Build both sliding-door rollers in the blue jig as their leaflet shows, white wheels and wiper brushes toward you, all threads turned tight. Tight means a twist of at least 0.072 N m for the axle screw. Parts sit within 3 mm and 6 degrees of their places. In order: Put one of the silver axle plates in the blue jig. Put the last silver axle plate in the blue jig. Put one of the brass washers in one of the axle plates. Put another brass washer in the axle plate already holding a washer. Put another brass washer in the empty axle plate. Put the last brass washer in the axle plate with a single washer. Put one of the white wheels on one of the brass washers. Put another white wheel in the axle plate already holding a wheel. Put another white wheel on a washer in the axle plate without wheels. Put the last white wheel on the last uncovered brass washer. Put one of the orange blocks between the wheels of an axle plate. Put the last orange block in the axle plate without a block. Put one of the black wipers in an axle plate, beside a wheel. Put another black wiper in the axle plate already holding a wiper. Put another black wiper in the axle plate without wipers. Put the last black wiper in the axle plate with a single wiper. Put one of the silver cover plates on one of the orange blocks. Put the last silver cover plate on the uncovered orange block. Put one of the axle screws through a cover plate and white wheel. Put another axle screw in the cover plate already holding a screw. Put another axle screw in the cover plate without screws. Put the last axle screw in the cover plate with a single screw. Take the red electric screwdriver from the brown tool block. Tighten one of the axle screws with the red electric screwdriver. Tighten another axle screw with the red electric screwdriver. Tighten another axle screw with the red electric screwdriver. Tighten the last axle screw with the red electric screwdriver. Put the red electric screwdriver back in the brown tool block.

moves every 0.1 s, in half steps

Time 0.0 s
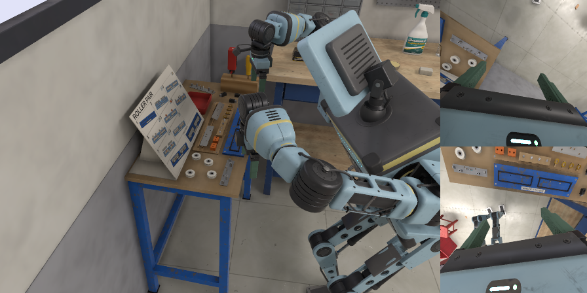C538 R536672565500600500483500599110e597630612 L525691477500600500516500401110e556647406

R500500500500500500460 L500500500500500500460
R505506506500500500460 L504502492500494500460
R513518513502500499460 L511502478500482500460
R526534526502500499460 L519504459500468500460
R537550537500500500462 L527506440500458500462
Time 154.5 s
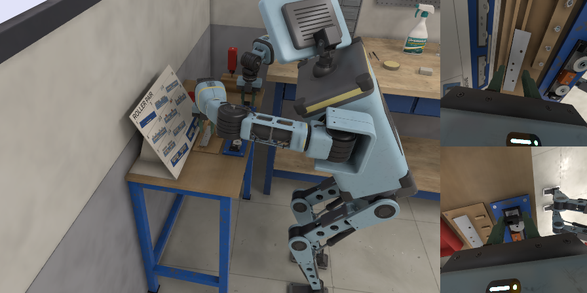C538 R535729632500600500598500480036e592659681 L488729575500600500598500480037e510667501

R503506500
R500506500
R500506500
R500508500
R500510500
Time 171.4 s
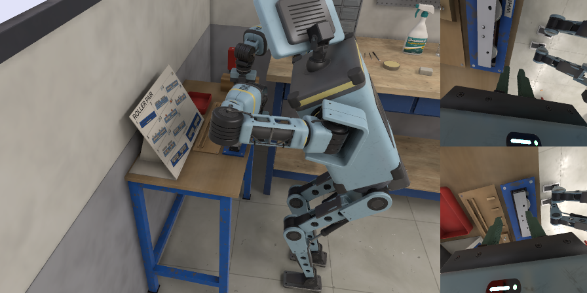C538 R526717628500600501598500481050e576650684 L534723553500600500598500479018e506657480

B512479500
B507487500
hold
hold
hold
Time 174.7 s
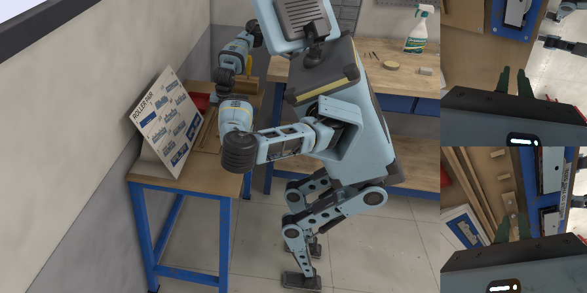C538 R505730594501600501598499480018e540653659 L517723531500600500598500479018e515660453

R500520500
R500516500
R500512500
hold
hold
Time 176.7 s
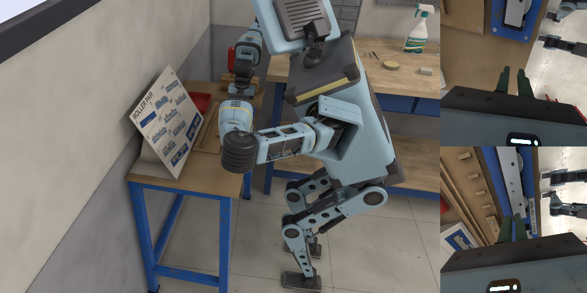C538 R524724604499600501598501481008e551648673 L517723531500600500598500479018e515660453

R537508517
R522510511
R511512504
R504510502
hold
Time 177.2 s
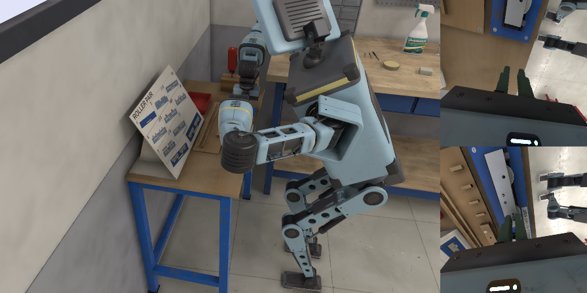C538 R530726606500600501598500481008e554649676 L517723531500600500598500479018e515660453

hold
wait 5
R500502500
R500504500
R498506501499500498500
R497506500
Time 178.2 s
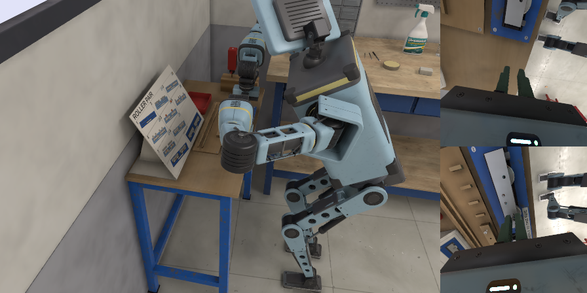C538 R530727607501600501598499481008e554650676 L517723531500600500598500479018e515660453

R500508500
R502508499
R500500500
hold
hold
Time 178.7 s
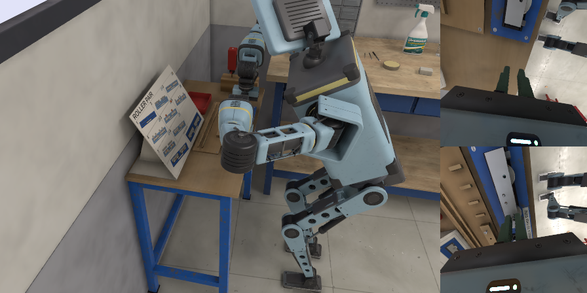C538 R529727606501600500598499481008e554650676 L517723531500600500598500479018e515660453

hold
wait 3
R502504499
R502506499
R502508499
hold
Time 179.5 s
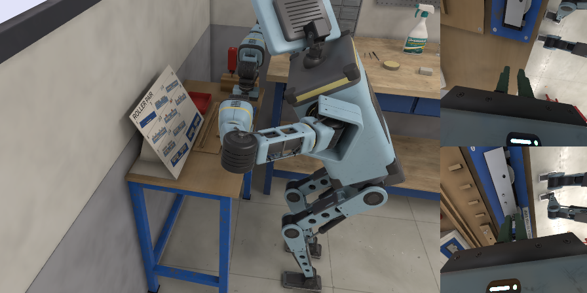C538 R530727606500600501598500480008e553650676 L517723531500600500598500479018e515660453

hold
R498502501
R498502501
R500504500
R500506500
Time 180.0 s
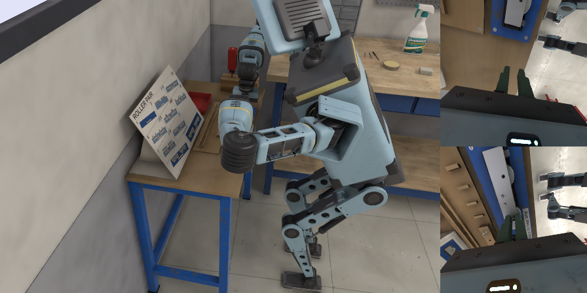C538 R530729606501600500598499481008e553651676 L517723531500600500598500479018e515660453

R500506500
R500506500
R500506500
R500506500
R500506500
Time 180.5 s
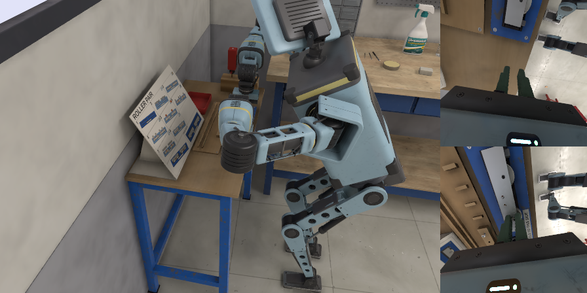C538 R530730606501600500598499481008e553652676 L517723531500600500598500479018e515660453

R500506500
R500508500
R500510500
hold
R501508502
hold
R501506502502500499500
hold
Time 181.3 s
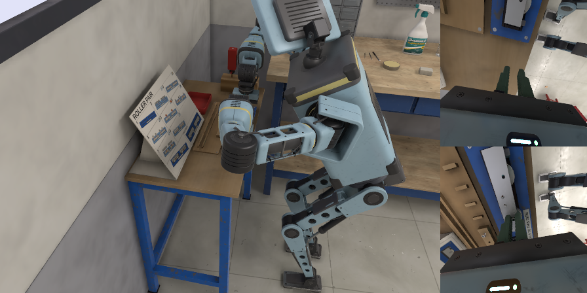C538 R529730606501600501598500481008e553652676 L517723530500600500598500479018e515660453

R500500500500500500500
hold
hold
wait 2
R500500500500500500510
R500500500500500500509
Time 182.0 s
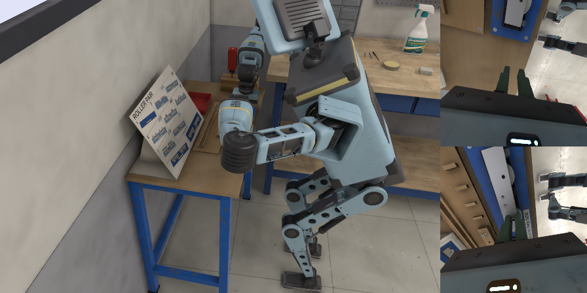C538 R529730606500600501598500481008e553652676 L517723531500600500598500479018e515660453

hold
hold
R500498500
R498490501
R494480499
R479478496
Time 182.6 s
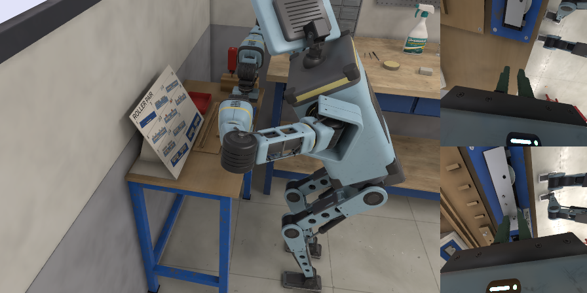C538 R529729606500600501598500481017e553651676 L517723531500600500598500479018e515660453

R463480492
R443484489
R430490487
R428494486e472500468
R437498489e475498469
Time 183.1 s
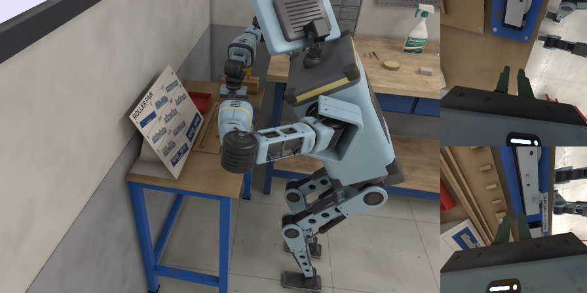C538 R516725604501600501598499481017e548651670 L517723531500600500598500479018e514660453

R453504492
R469510494
R485510497
R492508499
R497506500
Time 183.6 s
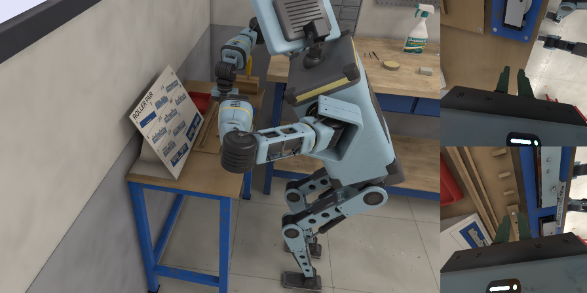C538 R507727602501600501598499481017e544652666 L517723531500600500598500479018e514660453

hold
hold
hold
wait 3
R501510502
R504520502501502502500
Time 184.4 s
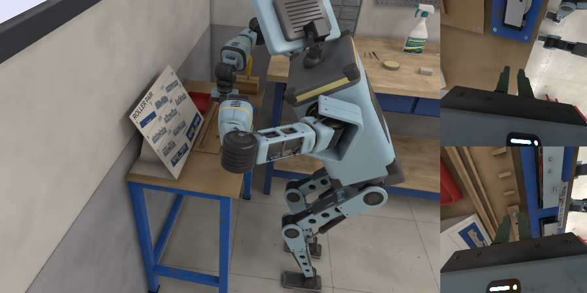C538 R507728602500600501598500480017e544653666 L517723531500600500598500479018e515660453

R504524502
R501520502
R500516503502500499500
R500510500
hold
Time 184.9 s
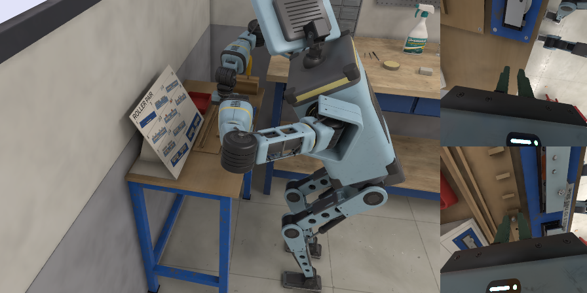C538 R507732602500600502598500480017e543655666 L517723531500600500598500479018e515660453

R500502500
R500500500500500500483
hold
hold
R500500500
R500498500
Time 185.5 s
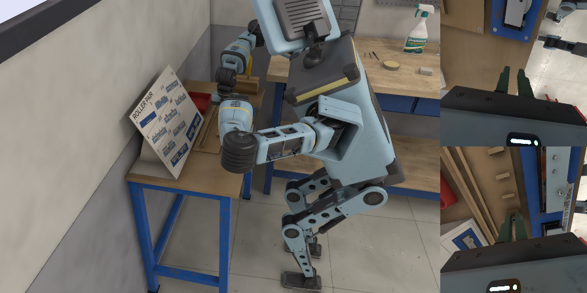C538 R507733602500600502598500480008e543655665 L517723531500600500598500479018e515660453

R500486500
R501472502
R507468505
R513470510
R527476522
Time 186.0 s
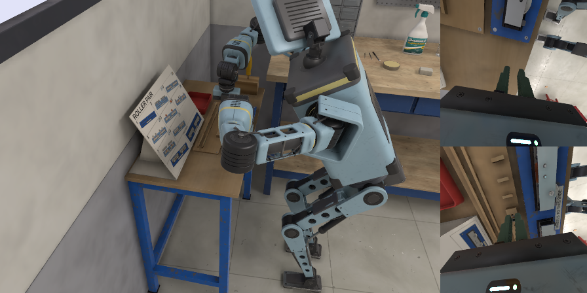C538 R509726604500600502598500480008e545652667 L517723531500600500598500479018e515660453

R543482535
R558488551e552486553
R570496559
R573498559499500498500
R565498553
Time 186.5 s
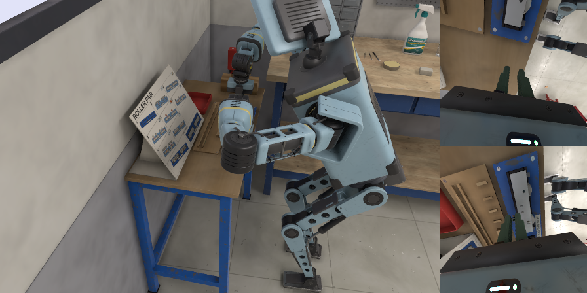C538 R524724616500600501598500480008e560650682 L517723531500600500598500479018e515661453

R552502543
R539506533500500500500
R527508522
R517510515
R508510507
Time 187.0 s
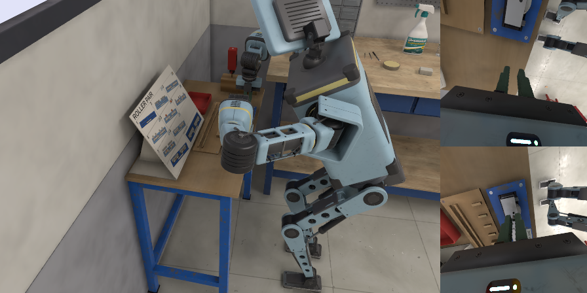C538 R534725625500600501598500480008e570653690 L517723531500600500598500479018e515660453

R502510503e501500502
Re499496498
hold
hold
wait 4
R500502500
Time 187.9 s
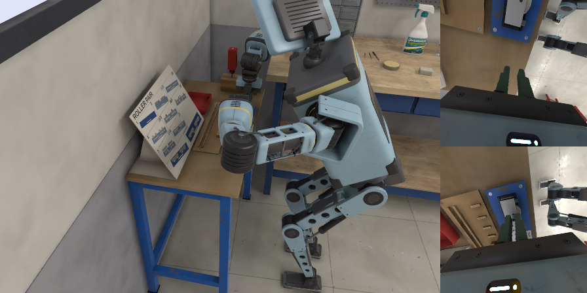C538 R534726625500600501598500480008e570653690 L517723531500600500598500479018e515660453

R498504501
R500506503
R501506502
R500506500
R500508500
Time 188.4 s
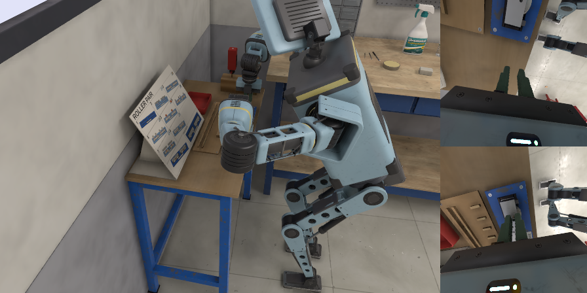C538 R534728625500600501598500480008e570654690 L517723531500600500598500479018e515660453

R500508500
R500508500
R500508500
R500508500
R500506500
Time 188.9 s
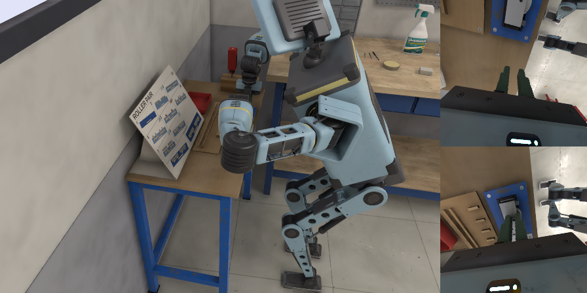C538 R534730625500600501598500480008e570655690 L517723531500600500598500479018e515660453

hold
hold
R500500500500500500510
R500500500500500500509
hold
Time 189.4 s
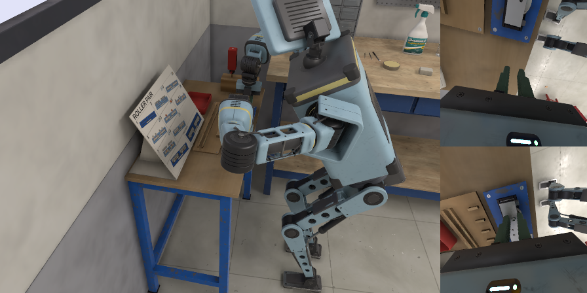C538 R534730625500600501598500480018e570655690 L517723531500600500598500479018e515660453

hold
R500498500 L500500503
R500486500 L495500517
R500468500500498500500 L491500533
R498446507500488500500 L481500556
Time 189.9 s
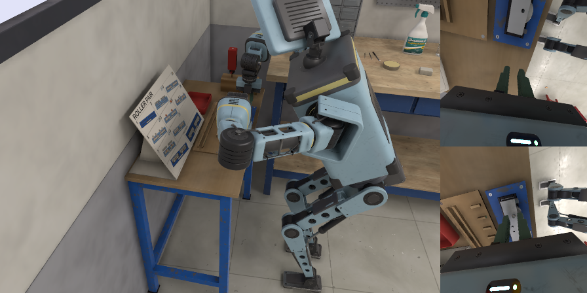C538 R534725625500600501598500481017e571654690 L516723535500600500598500479018e513660457

R497430515500478500500e527466504 L474500577
R492420529500464500500e536470510 L470500593
R488418543500452500540e541480513 L469500602
R485422558500448500540 L467500603
R482424568503446500540 L467500600
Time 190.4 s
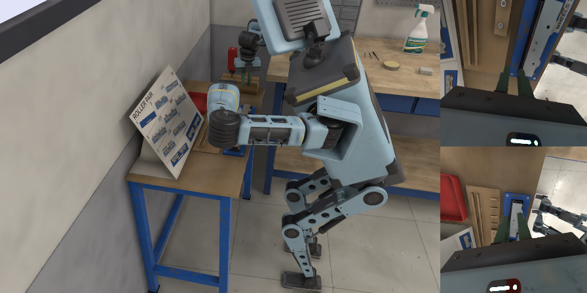C538 R531704636500600501598500520017e580648694 L507723561500600500598500479018e504660481

R481426572503446500540 L471502592e492498589
R481428572502446499540 L474504580
R480428575500446500533 L479506560
R479430576501446502500 L487510541
R478438579503448500500e514490502 L492512522
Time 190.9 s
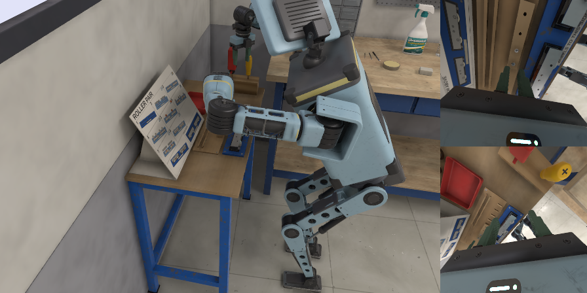C538 R526687654500600500580500560062e588648696 L502724577500600500598500479018e503661500

R480446580503446500500 L496512508
R480462580503446500500
R478478579503448500500
R479490576502446499500 L500500500
R481498569500448500500
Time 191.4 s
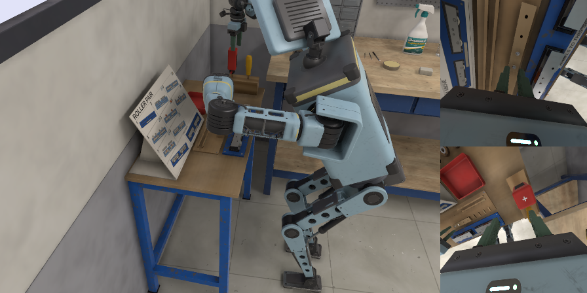C538 R519678677501600500537500593062e589648697 L502726578500600500598500479018e503662501

R485502555501458502500
R488502540503470500500 L500500500
R492502525503484500500e499496498
R494502515e502494499
hold
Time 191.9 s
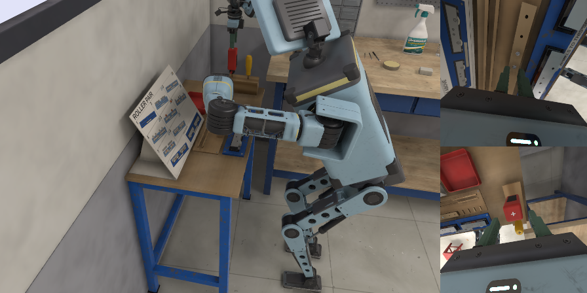C538 R517678685500600501519499598062e589649697 L502726578500600500598500479018e503662501

hold
R500500500
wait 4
L501510502
L503520500
L503524500
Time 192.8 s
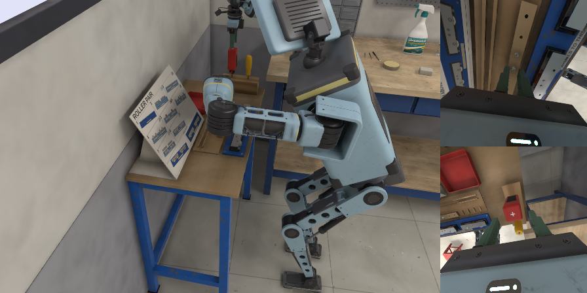C538 R517678685500600501519499598062e589648697 L502728578500600500598500479018e503663501

L500522500
L500516500
L500510500
L500506500
hold
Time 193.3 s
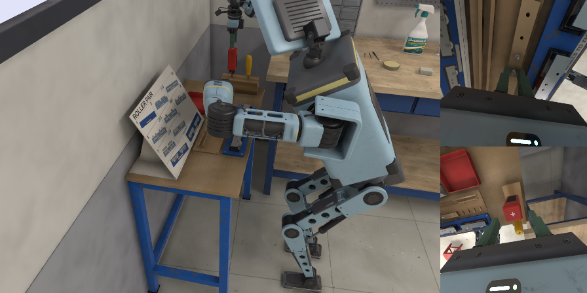C538 R517678685500600501519499598062e589648697 L502732578500600500598500479018e503665501

hold
L500500500500500500482
hold
hold
hold
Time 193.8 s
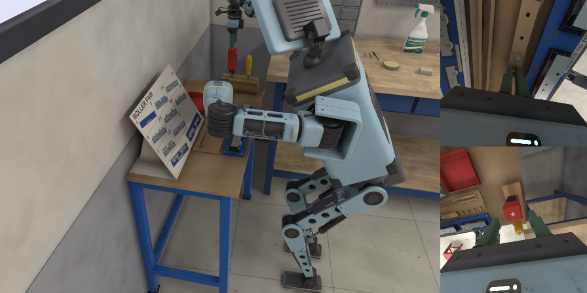C538 R517678685500600501519499598062e589648697 L502732578500600500598500479008e503665501

L500496500
L500486500
L500474500
L507468499
L516468500
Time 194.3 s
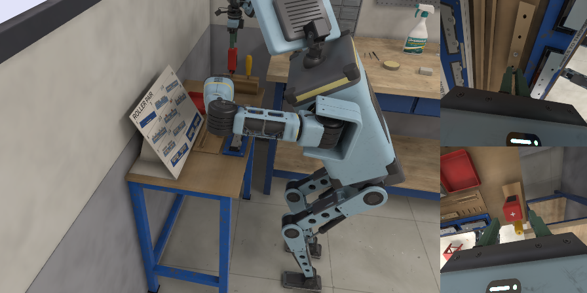C538 R517678685500600501519499598062e589648697 L503726578500600500598500479008e503663501

L531474501
L548482500
L564488500
L571494499
L561500500
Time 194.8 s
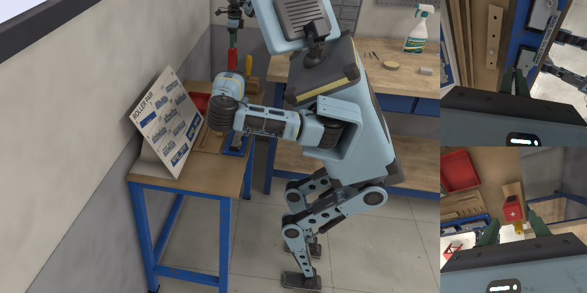C538 R517678685500600501519499598062e589648697 L518723578500600500598500479008e503660502

L548504500
L531506501
L521510501e501500507
L510512500e501498504
L503510500
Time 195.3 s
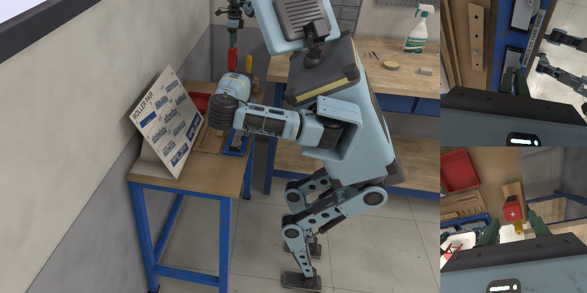C538 R517678685500600501519499598062e589649697 L524725578500600500598500479008e503660504

hold
hold
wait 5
L500502500
L499504498
L499506498
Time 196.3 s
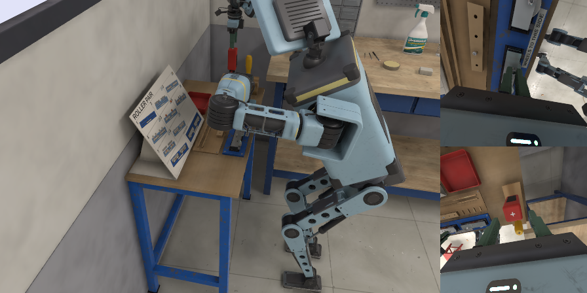C538 R517678685500600501519499598062e589649697 L524726578500600500598500479008e503660504

L500506500
L500506500
L500508500
L500508500
L500508500
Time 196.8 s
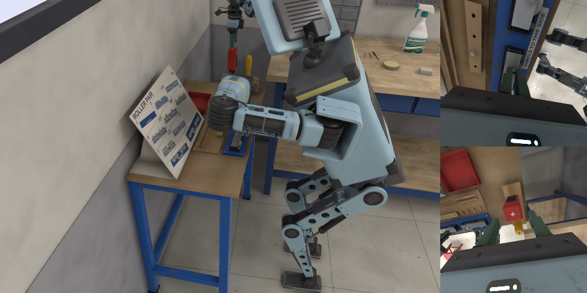C538 R517678685500600501519499598062e589649697 L524728578500600500598500479008e503661504

L500508500
L500508500
L500506500
hold
hold
hold
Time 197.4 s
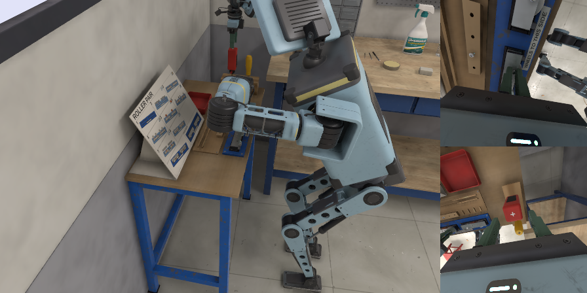C538 R517678685500600501519499598062e589649697 L524729578500600500598500479008e503662504

L500500500500500500510
L500500500500500500509
hold
hold
L500496500
L500486500
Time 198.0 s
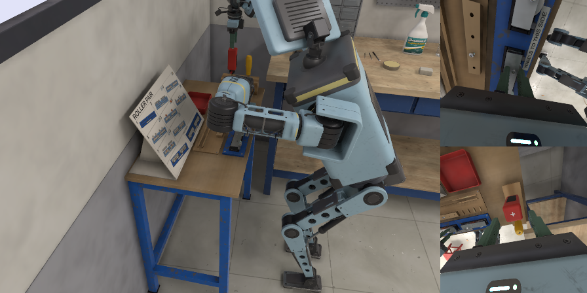C538 R517678685500600501519499598062e589649697 L524729578500600500598500479017e503662504

L490478503
L476478509
L458482515
L442488523
L436492526
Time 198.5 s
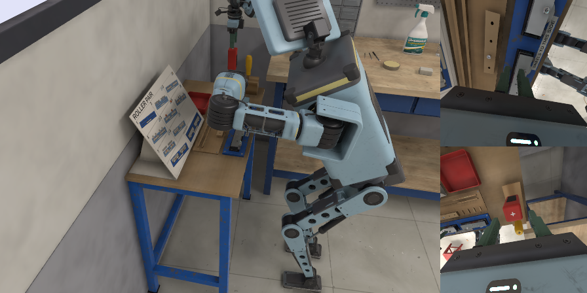C538 R517678685500600501519499598062e589649697 L516724581500600500598500479017e503661505

L439498523
L448502518
L464506513
L479510509
L490510503
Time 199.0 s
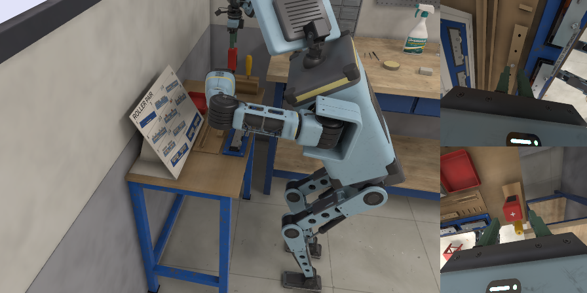C538 R517678685500600501519499598062e589649697 L504725586500600500598500479017e504663508

L496508501
hold
hold
hold
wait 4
L503510500
